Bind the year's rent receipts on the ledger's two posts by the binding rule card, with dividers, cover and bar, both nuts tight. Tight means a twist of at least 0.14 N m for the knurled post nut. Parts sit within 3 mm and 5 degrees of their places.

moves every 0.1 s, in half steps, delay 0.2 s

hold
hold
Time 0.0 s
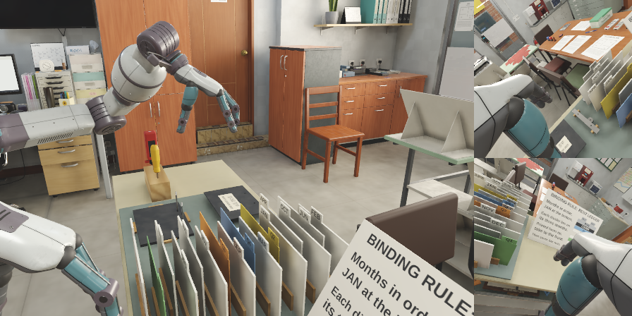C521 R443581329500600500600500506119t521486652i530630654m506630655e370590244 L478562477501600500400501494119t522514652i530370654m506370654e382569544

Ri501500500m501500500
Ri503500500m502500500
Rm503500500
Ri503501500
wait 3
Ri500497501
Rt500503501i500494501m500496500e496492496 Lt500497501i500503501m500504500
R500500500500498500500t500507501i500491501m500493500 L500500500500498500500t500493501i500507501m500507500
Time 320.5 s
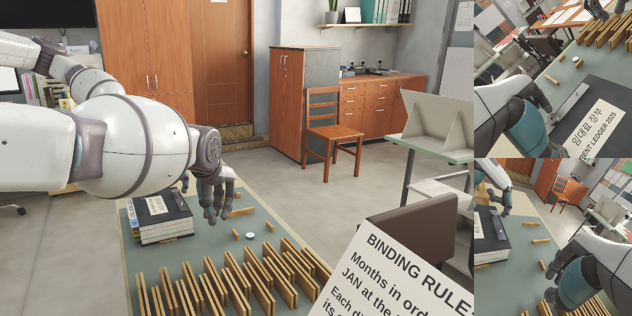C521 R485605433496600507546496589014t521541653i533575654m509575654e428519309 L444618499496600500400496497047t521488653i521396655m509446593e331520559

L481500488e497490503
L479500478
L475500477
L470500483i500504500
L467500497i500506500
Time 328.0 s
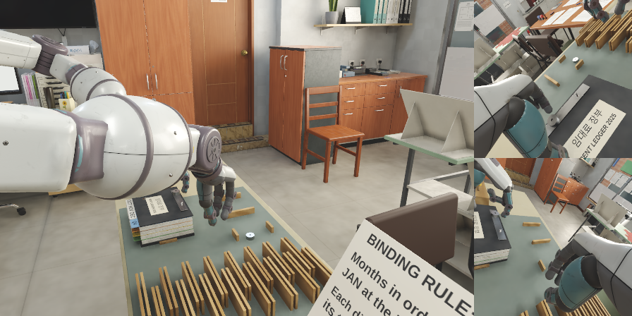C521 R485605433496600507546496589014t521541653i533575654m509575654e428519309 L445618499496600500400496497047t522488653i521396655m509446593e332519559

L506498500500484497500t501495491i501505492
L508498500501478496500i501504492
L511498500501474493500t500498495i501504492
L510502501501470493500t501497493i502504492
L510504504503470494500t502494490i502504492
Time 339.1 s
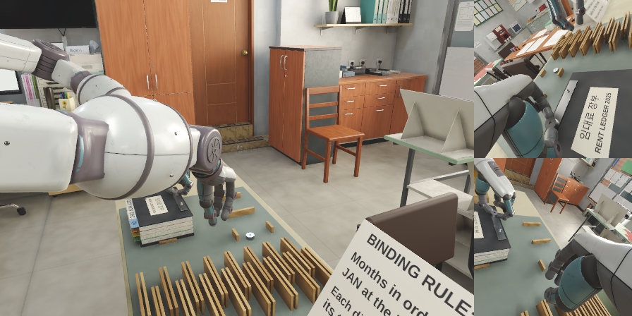C521 R485605433496600507546496589014t521541653i533575654m509575654e428519309 L450624500505600498408506538007t523462633i527425635m509446580e332522559

L500498497499542501500
L500498497499546499500
L500498494499554499500
L498498493500554500500
L498498493499540501500
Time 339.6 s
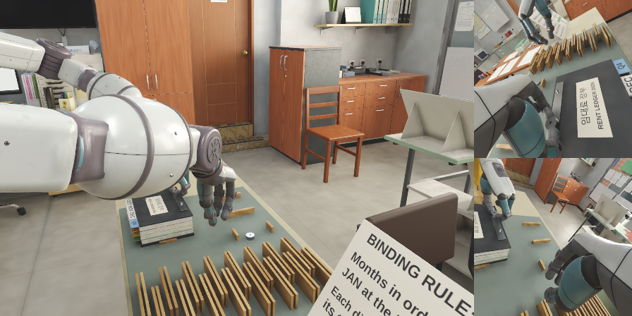C521 R485605433496600507546496589014t521541653i533575654m509575654e428519309 L450624499505600496428506570008t525463633i526424636m509444578e336522558

L500498497499526501500
L500498497500522500500
L500498497500522500500e520504494
L500498497501520501500
L500498497501526501500
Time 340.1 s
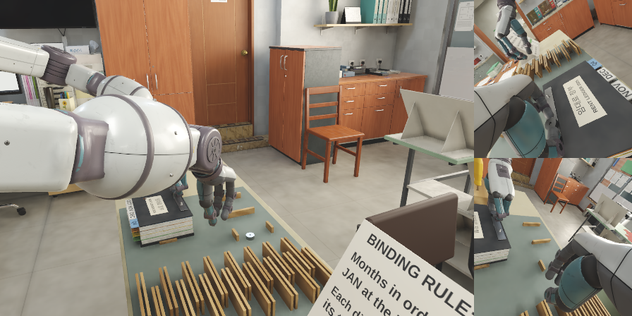C521 R485605433496600507546496589014t521541653i533575654m509575654e428519309 L450624499504600494455507589008t526463633i526425636m509444578e340527556

L498498496501542501500
L498498496501556501500
L501500496501560501500
L501500496501554501500
L500500500500488500500t497484492i503515491
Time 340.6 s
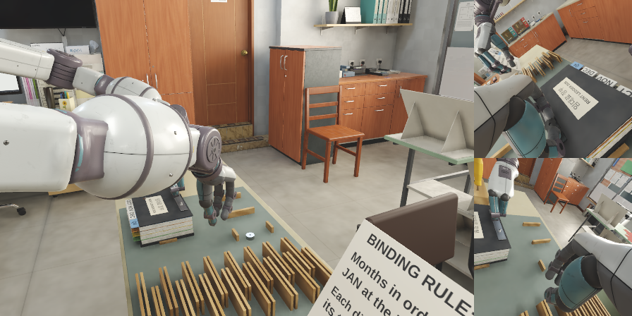C521 R485605433496600507546496589014t521541653i533575654m509575654e428519309 L449624498502600494484507599008t527463634i527425636m509444578e348531553

hold
Lt497481492i503517492
hold
hold
L501498499501508501500
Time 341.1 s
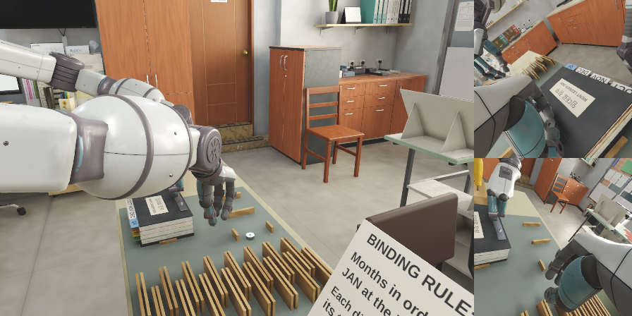C521 R485605433496600507546496589014t521541653i533575654m509575654e428519309 L449624498502600493489507599008t525463633i527426635m509444578e349532552

L503496497503516503500
L503496497503522503500
L501496496501520501500e525500491
L500496497503514500500
hold
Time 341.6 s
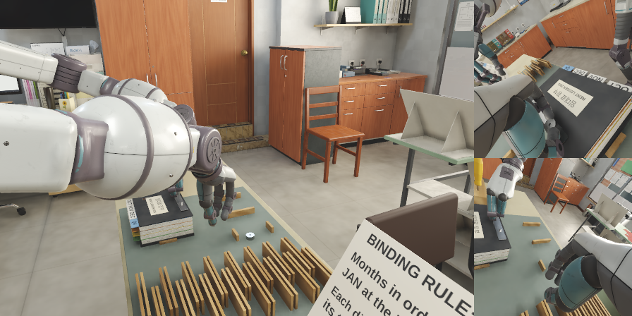C521 R485605433496600507546496589014t521541653i533575654m509575654e428519309 L449624498500600494498506600008t526463634i527426636m509444578e351534550

hold
L500500500500500500500
hold
hold
hold
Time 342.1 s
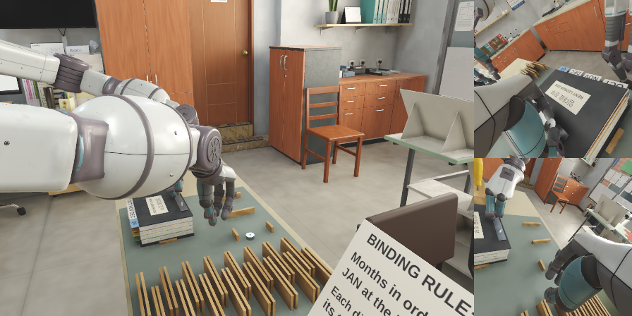C521 R485605433496600507545496589014t521541653i533575654m509575654e428519309 L449624498500600494503506600008t526463634i527426636m509444578e353533550

L500498497t498484493i503515492
Lt499493497i501507497
L501496499t500501500i500501500
Li500499500
hold
L500500500t499500499i500499499
Lt499502499i500498499
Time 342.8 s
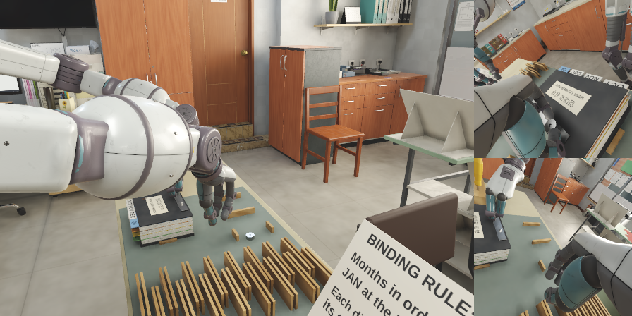C521 R485605433496600507546496589014t521541653i533575654m509575654e428519309 L450623498500600494503506600010t527465635i526425637m509444578e353533550

Lt499505499i499493499m500501503
Lt498509501i499489499m500502508
Lt498505500i499492500m500502509
L500496500t499500499i500498500m500501509
L503480497t500500499i500498500m500500507
L511466494500498500500m500499505
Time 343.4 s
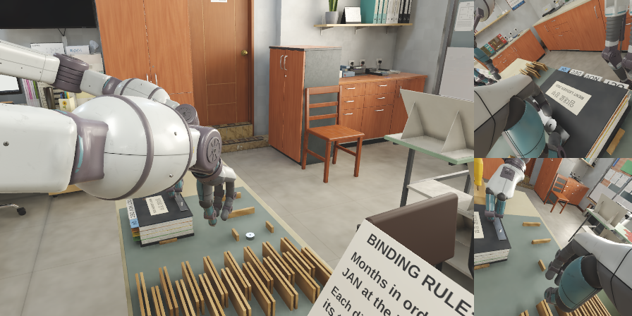C521 R485605433496600507546496589014t521541653i533575654m509575654e428519309 L450623498500600494503506600022t525473634i525415635m509446585e353533550

L533466482500494500500t499500500
L558478467500488500500t499499500
L579490453500484500500
L590494447501482501500e564516464
L596494444500480500500e569514458
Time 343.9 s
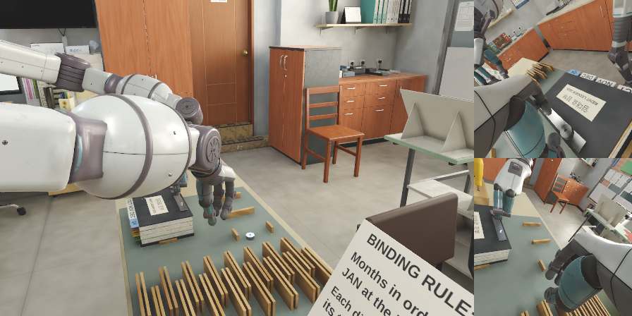C521 R485605433496600507545496589014t521541653i533575654m509575654e428519309 L456617494500600494499506600023t524472633i525413635m509446592e357533548

L600494442501478499500e570514453
L601494441501478499500e570516448
L602498440501478499500e573514442
L602502440500478497500e571514438
L602508440501480496500e570512434
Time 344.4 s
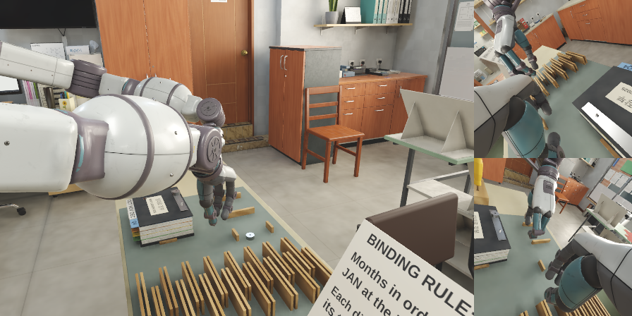C521 R485605433496600507546496589014t521541653i533575654m509575654e428519309 L480615480500600494482506598022t524471633i525413635m509445592e375538537

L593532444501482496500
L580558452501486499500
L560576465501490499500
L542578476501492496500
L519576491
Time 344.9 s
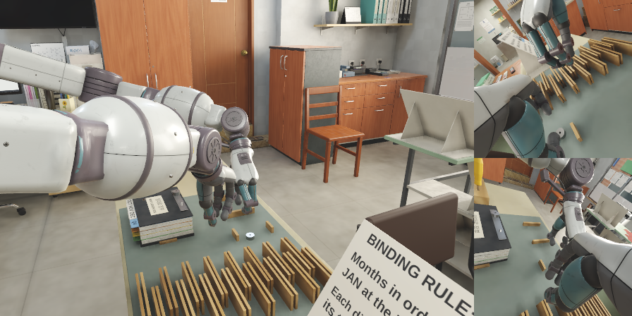C521 R485605433496600507546496589014t521541653i533575654m509575654e428520309 L504622465500600494466506594022t524471633i525413635m509445592e393543518

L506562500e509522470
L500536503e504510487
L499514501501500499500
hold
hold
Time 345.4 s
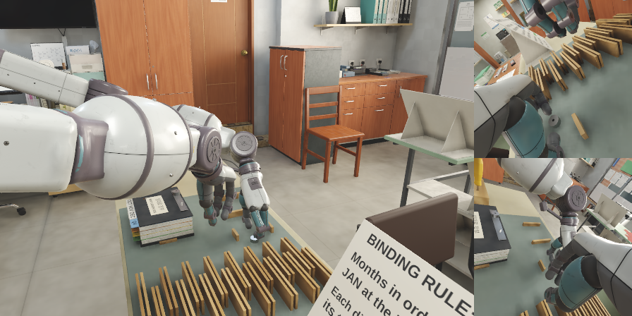C521 R485605433496600507545496589014t521541653i533575654m509575654e428519309 L510637462502600494463506593022t524471633i525413635m509445592e398550506

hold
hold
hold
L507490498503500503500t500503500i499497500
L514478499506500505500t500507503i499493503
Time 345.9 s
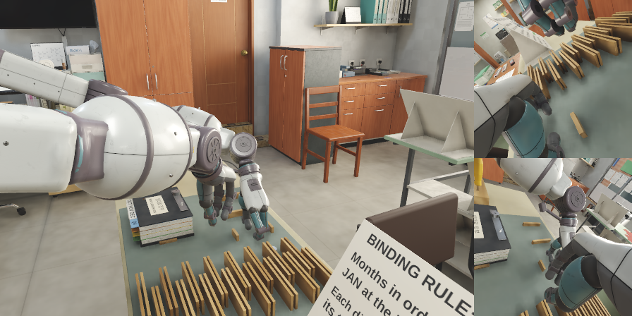C521 R485605433496600507546496589014t521541653i533575654m509575654e428519309 L510638462502600495463506593022t524471633i525413635m509445592e398550506

L518468498505500507500t499509509i498493507
L517470499506500508500t497510513i497489513
L517474497506502508500t498509515i498492515
L520472494507500507500t501507511
L519476488507500507500t501504506i500499505
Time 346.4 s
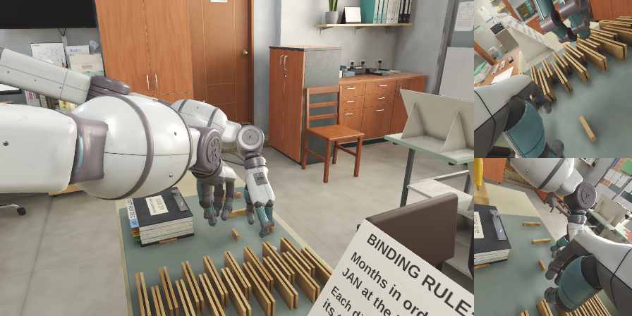C521 R485605433496600507546496589014t521541653i533575654m509575654e428519309 L513632462497600499463500593039t522482644i522401646m509445592e402547503

L519480482507500507500i499498502
L518488478507500507500t501500501
L516494477506500505500t501501501
L513500474504502504500t499501500
L513502474503500503500
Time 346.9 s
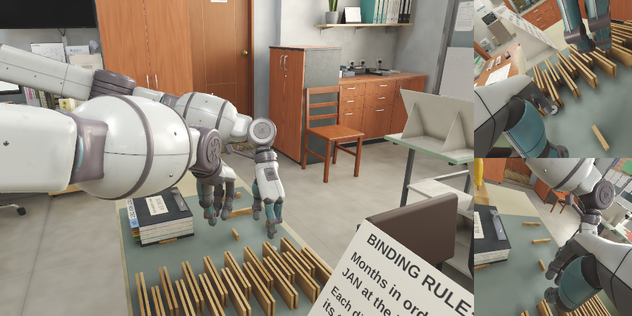C521 R485605433496600507546496589014t521541653i533575654m509575654e428519309 L517627459491599504463493593047t523488653i521396655m509445592e410542495

L513502474503500503500
L510502477503500503500t499500500
L506502484
hold
L500500500
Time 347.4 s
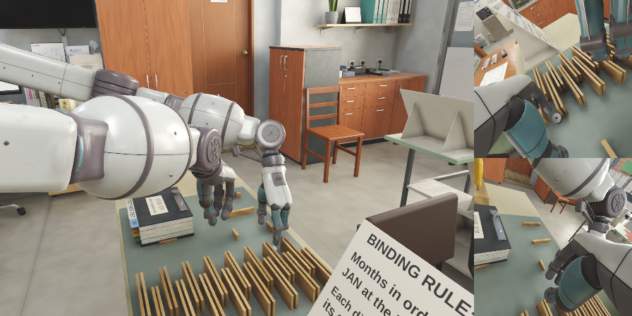C521 R485605433496600507546496589014t521541653i533575654m509575654e428519309 L520628452488599506464489593048t522488653i521396655m509445592e415541484

hold
hold
L501504496500500503500
L504506493499500504500
L507508490497500506500
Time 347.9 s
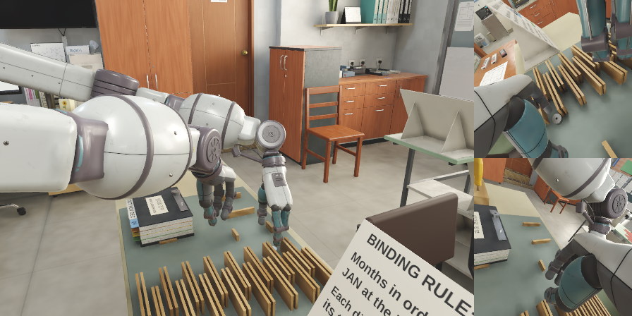C521 R485605433496600507546496589014t521541653i533575654m509575654e428519309 L520628452488599507464489593048t522488653i521396655m509445592e415541484

L505508491497500506500
L504508490497500506500
L503508494
L501508496500500503500e520486426
L499506499e515488440
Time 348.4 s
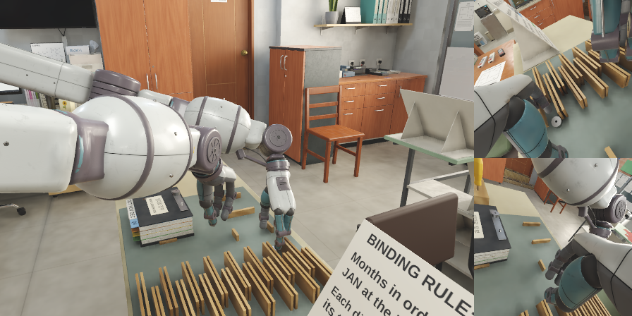C521 R485605433496600507546496589014t521541653i533575654m509575654e428519309 L521630450483598504464490593048t522488653i521396655m509445592e420540470

Le507492466
hold
hold
hold
hold
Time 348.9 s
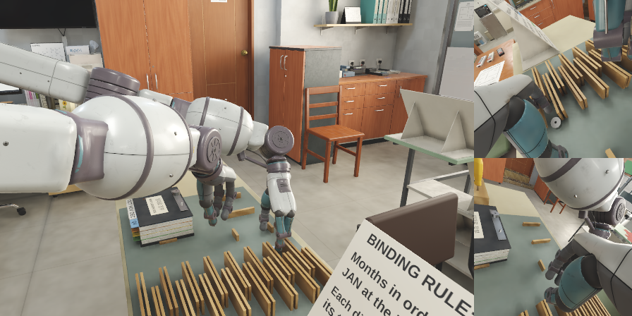C521 R485605433496600507546496589014t521541653i533575654m509575654e428519309 L521631449482598504464490593048t522488653i521396655m509445592e422538459

L504500498501496499500e485512560
L500502497503490497500e468524617
L489506500503486497500
L489504498500484494500
L493500496500484494500
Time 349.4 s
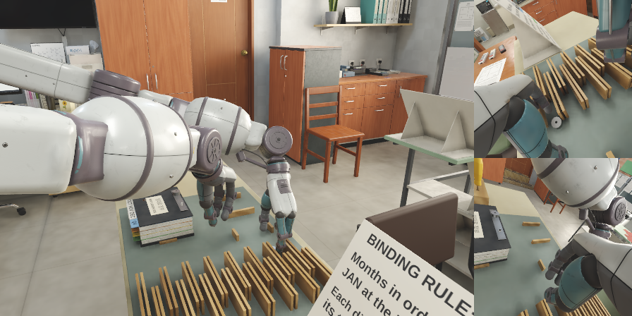C521 R485605433496600507546496589014t521541653i533575654m509575654e428519309 L521632449483598506461488591048t522488653i521396655m509445592e420540470

L494502495498486496500
L497502494498490496500
hold
hold
hold
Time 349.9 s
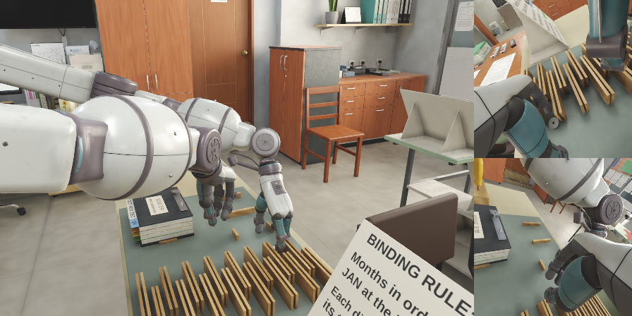C521 R485605433496600507546496589014t521541653i533575654m509575654e428519309 L520632448486599504450489586048t522488653i521396655m509445592e413543487

hold
hold
L500502500
L499506501
L497510500
L497512500
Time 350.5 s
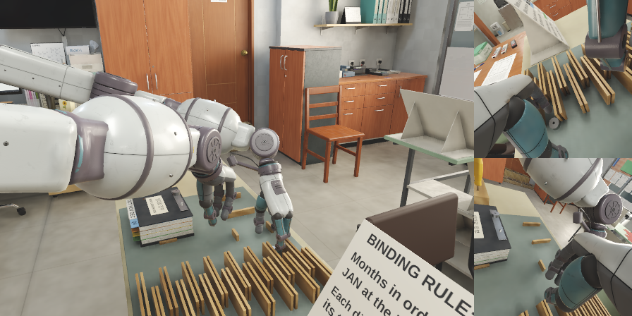C521 R485605433496600507546496589014t521541653i533575654m509575654e428519309 L520632448486599504450490586048t522488653i521396655m509445592e412543488

L497510503
L497508506
L495506509
L495502512
L495500512
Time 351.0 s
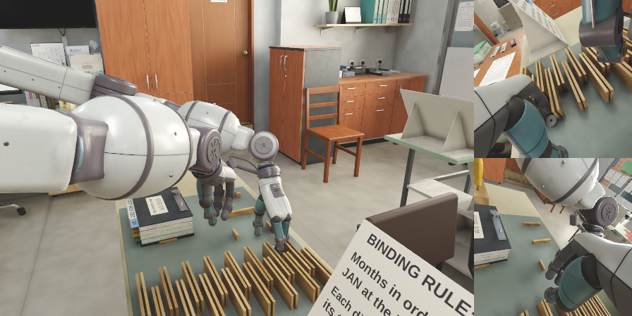C521 R485605433496600507546496589014t521541653i533575654m509575654e428519309 L519635449486599504450490586048t522488653i521396655m509445592e412544488

L496498510
L496500510
L495500512
L495500512
L495500512
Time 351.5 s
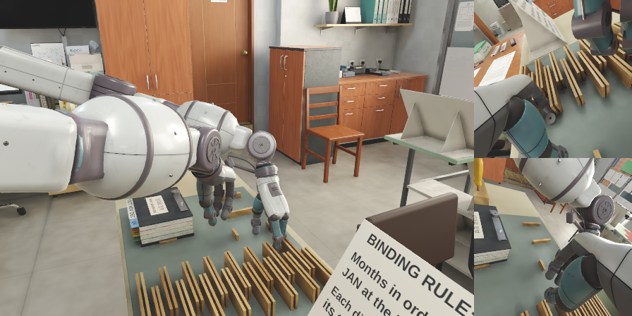C521 R485605433496600507546496589014t521541653i533575654m509575654e428519309 L518635452486599504450490586048t522488653i521396655m509445592e411544490

L496500510
L495500512
L495502512
L496502513
L496500510
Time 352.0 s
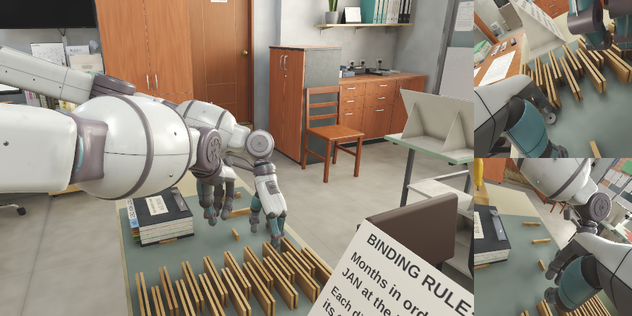C521 R485605433496600507546496589014t521541653i533575654m509575654e428519309 L517635454486599504450490586048t522488653i521396655m509445592e409545493

L495500512
L495500512
L496502510
L497500506
hold
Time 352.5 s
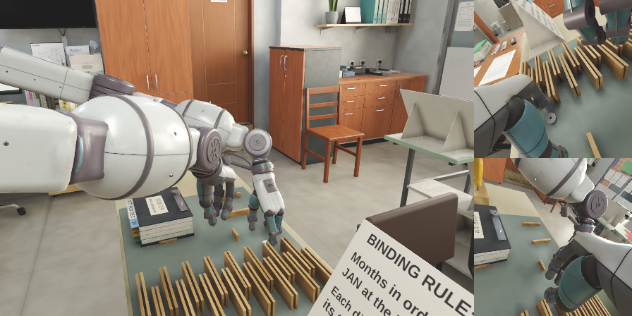C521 R485605433496600507546496589014t521541653i533575654m509575654e428519309 L515635458486599504450490586048t522488653i521396655m509445592e408545495

hold
hold
L495500509
L491500519
L490500526
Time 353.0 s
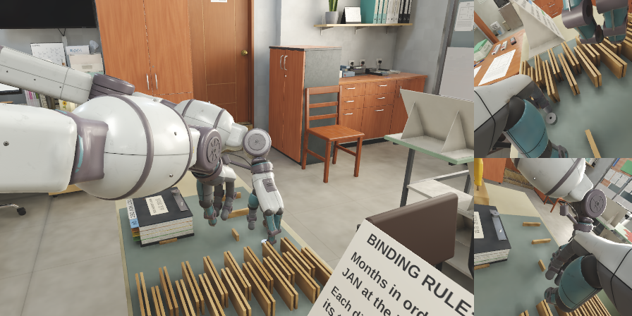C521 R485605433496600507546496589014t521541653i533575654m509575654e428519309 L515635458486599504450490586048t522488653i521396655m509445592e408545496

L490500523
L488500525
L488500525
L490500523
L491500522
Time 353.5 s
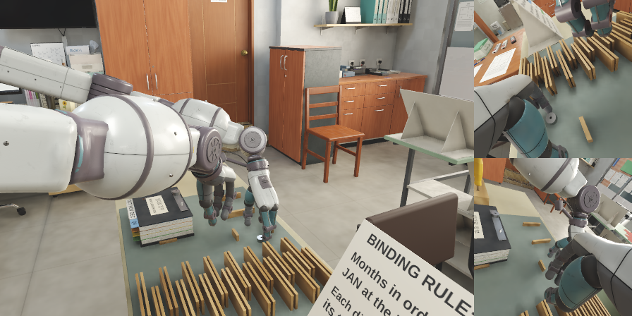C521 R485605433496600507545496589014t521541653i533575654m509575654e428519309 L512635464486599504450490586048t522488653i521396655m509445592e405545501

hold
L499500501
hold
hold
hold
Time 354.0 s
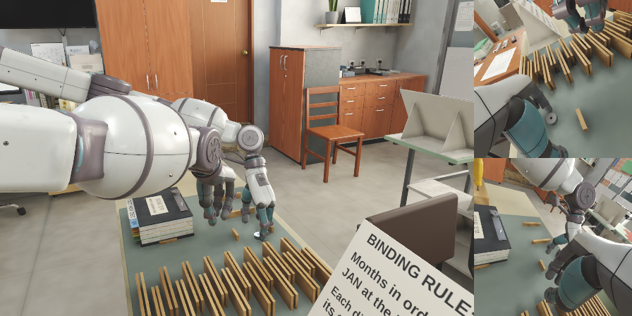C521 R485605433496600507546496589014t521541653i533575654m509575654e428519309 L511635468486599504450490586048t522488653i521396655m509445592e403545504

hold
L504494496498490496500t500499499i501502497
L508488491497480489500t500496494i501505492
L508488491495476485500t501491486i502508487
L505494491494478483500t503490481i503509483
L507500490494480486500t502492485i503509488
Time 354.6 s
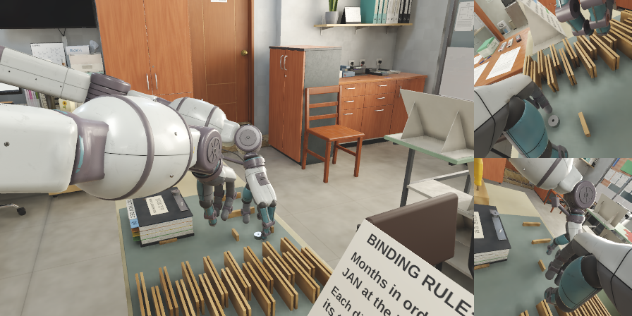C521 R485605433496600507546496589014t521541653i533575654m509575654e428519309 L512634466489599502444492582044t522487652i522399651m509445592e401545507

L507504490495482487500t501496493i501503494
L507508493495484490500t500495498i501503499
L504512496497488492500t500499500
L504512496498492493500t500494499i501508498m500500497
L501512499498494493500t500501500i500502500m500500501
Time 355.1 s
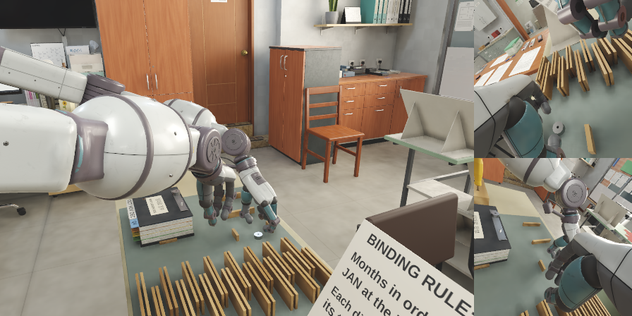C521 R485605433496600507546496589014t521541653i533575654m509575654e428519309 L514634464500600497430502572027t524475634i525410635m509445592e394547514

L500514497t500499500m500500501
L500514500
L501510499t500499500
L500506500i500499500
hold
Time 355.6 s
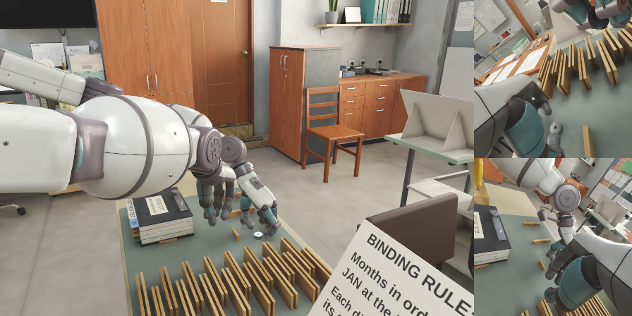C521 R485605433496600507546496589014t521541653i533575654m509575654e428519309 L515637463504600496427506568023t524472633i525413635m509445593e392549514

hold
hold
L501504501
L501508501
L501512501
L501512501
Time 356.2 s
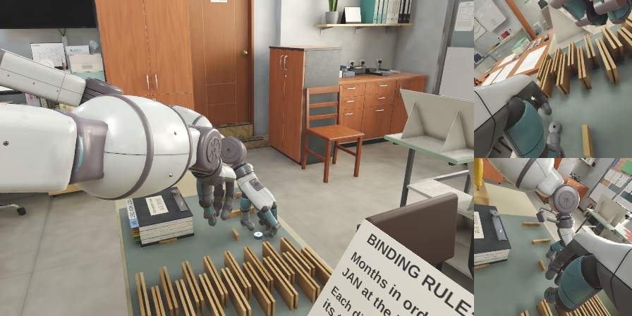C521 R485605433496600507546496589014t521541653i533575654m509575654e428519309 L515638463505600496427506568022t524471633i525412635m509445593e392550514

L501512501
L501512499
L500512497e504498496
L500512500
L500500500
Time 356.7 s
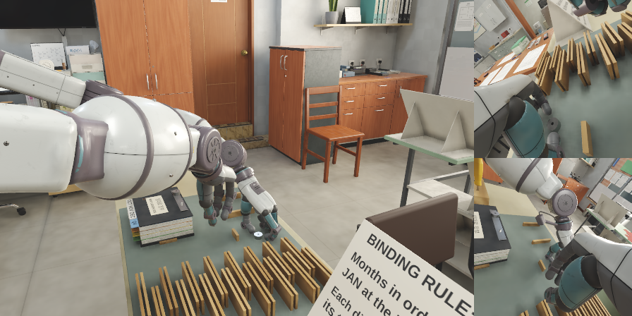C521 R485605433496600507546496589014t521541653i533575654m509575654e428519309 L515641464505600496427506568022t524471633i525412635m509445593e393552512

hold
hold
hold
hold
hold
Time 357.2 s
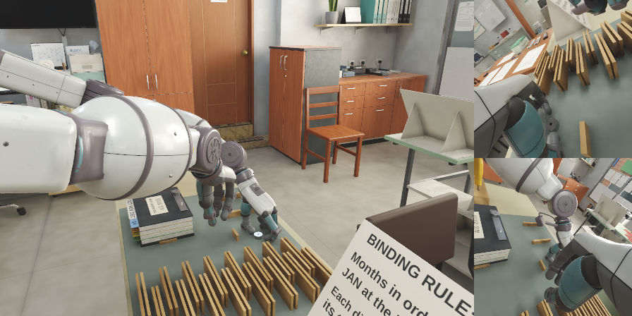C521 R485605433496600507546496589014t521541653i533575654m509575654e428519309 L515641463504600496427506568022t524471633i525412635m509445593e393551512

L500500503t500499500i500501500
Lt500495500i500505500
hold
Li501505500
Li501505500
Lt500499500i501505500
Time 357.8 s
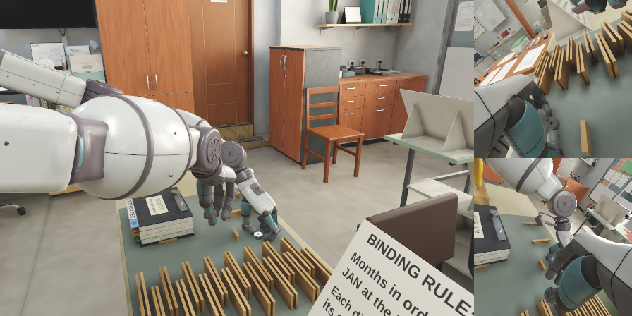C521 R485605433496600507546496589014t521541653i533575654m509575654e428519309 L515641464505600496427506568016t524467633i526416635m509445593e393551512

Lt500498500i500505500
Lt500497500i500505500
Lt500497500i500505500
Lt500501500i500501500
Lt500499499i500502499m500500498
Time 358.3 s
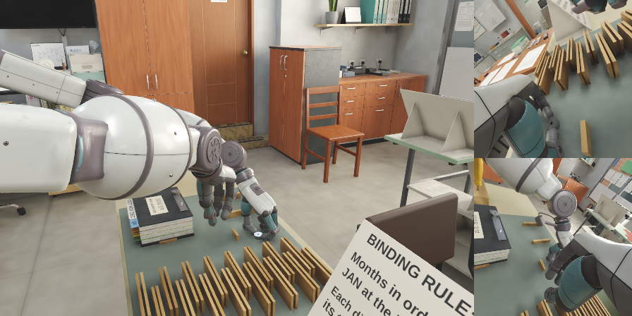C521 R485605433496600507546496589014t521541653i533575654m509575654e428519309 L515641464505600496427506568010t524465633i526423635m509445593e393551512

Lt501496498i501503498m500501496
Li501504498
Lt500494498i501506498m500500496
L500496500m500500496
L500478500m500500496
L499456499m500500496
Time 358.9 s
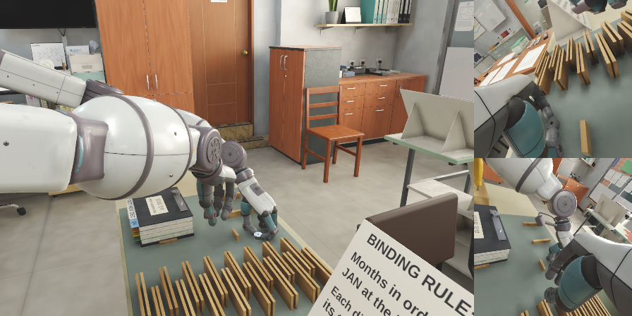C521 R485605433496600507546496589014t521541653i533575654m509575654e428519309 L515641464505600496427506568009t525464633i527424635m509446589e393551512

L496432499m500500496
L489422503
L472412510499496501500m500500496
L452412516500492503500
L429434524499480501500
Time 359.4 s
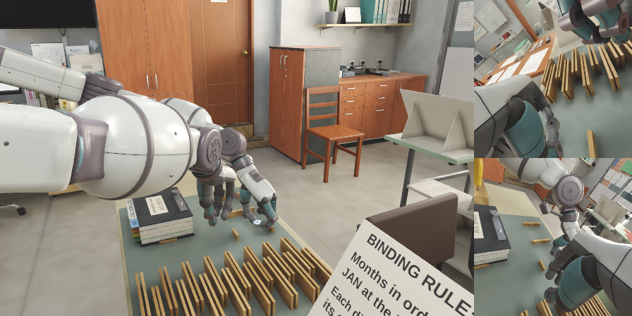C521 R485605433496600507545496589014t521541653i533575654m509575654e428519309 L514629464505600496427506568008t524464633i526424635m509446583e391545518

L409466528499468501500m500498498
L398492531499462501500
L402498529499460501500
L405504529499460501500
L406506528499460501500
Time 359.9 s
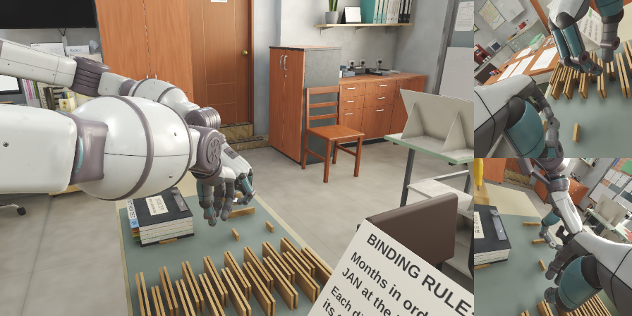C521 R485605433496600507545496589014t521541653i533575654m509575654e428520309 L496616470505600497415506552009t524464633i526424635m509444579e374535538

L406504528500460500500
L408504529500460500500e428490537
L412504527501462501500
L419506526500464503500
L438512519500472503500
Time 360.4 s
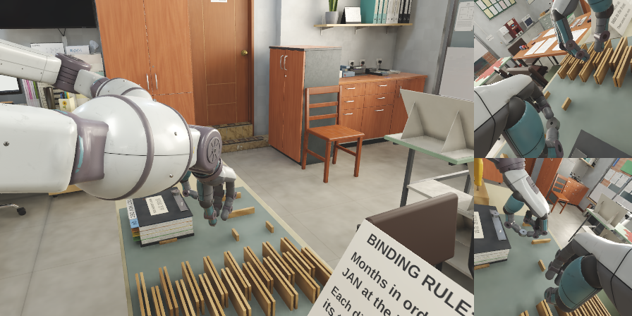C521 R485605433496600507546496589014t521541653i533575654m509575654e428519309 L471616477507600499402507518009t524464633i526424635m509444578e353533550

L458522513501482501500
L479520505501492501500
hold
hold
hold
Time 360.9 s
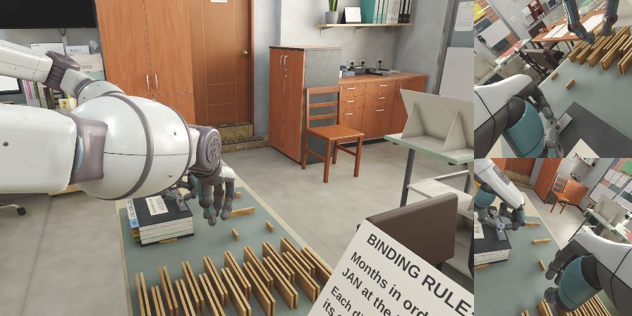C521 R485605433496600507546496589014t521541653i533575654m509575654e428520308 L457620481506600500400506497009t524464633i526424635m509444578e344532554

L500504500
L501506501
L501506501
hold
hold
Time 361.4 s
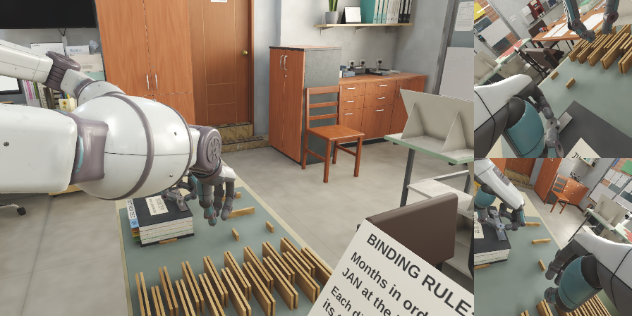C521 R485605433496600507546496589014t521541653i533575654m509575654e428520308 L457620482506600500400506497009t524464633i526424635m509444578e344533553

hold
L500500500
L503500500
L503502500
L501506499
L500508500
L500508500
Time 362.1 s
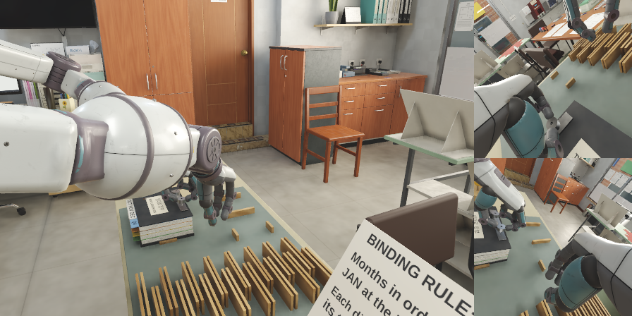C521 R485605433496600507546496589014t521541653i533575654m509575654e428520308 L458621482506600500400506497009t524464633i526424635m509444578e344533553

L500508500
L499508499
L500504500
hold
hold
